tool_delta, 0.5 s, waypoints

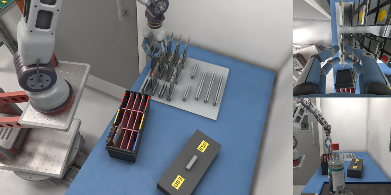R 32 761 746, 0 100 0, 93 0 -37, 12, tips 18 -14 147, 18 14 146, -18 14 147, -18 -14 147. Base. Camera 916, 0 84 54, 100 0 0

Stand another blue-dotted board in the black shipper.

R500500500500500500489t500511497i500490497m500488497r500512496
